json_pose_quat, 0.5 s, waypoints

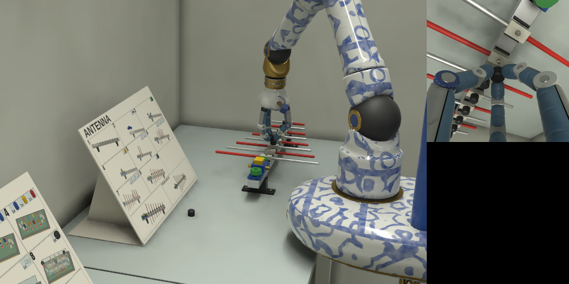R 350 -358 119, 4 -7 -100, 100 -1 4, 13, tips 0 -15 146, 12 7 146, -12 7 146. Base. Camera 33 1409 713, 25 -91 -33, -96 -27 2
{"arm": {"position": [0.350, -0.358, 0.119], "rotation": [0.038, 0.709, 0.704, -0.012], "gripper": 0.013, "thumb": [0.000, -0.015, 0.146], "index": [0.012, 0.007, 0.146], "middle": [-0.012, 0.007, 0.146]}, "base": [0.000, 0.000, 0.000]}

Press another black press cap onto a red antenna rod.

{"arm": {"position": [0.352, -0.358, 0.091], "rotation": [0.035, 0.709, 0.705, -0.015], "gripper": 0.009, "thumb": [0.000, 0.007, 0.133], "index": [-0.013, -0.009, 0.126], "middle": [0.013, -0.007, 0.128]}}
